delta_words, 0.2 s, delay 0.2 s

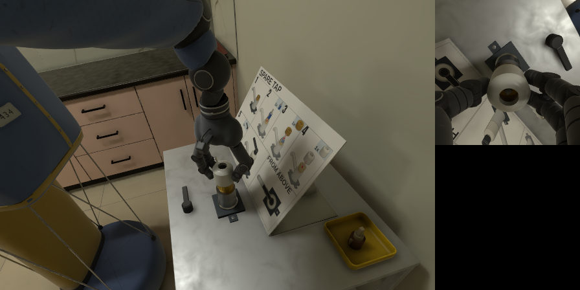R -37 426 410, -1 100 0, -89 -1 45, 42, tips 0 -33 176, 15 31 178, -15 31 178. Base. Camera 561, -8 63 77, 99 12 0

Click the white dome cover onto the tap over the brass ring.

R down 11 tipaway 0 close 15t500527490i500477493m500479494
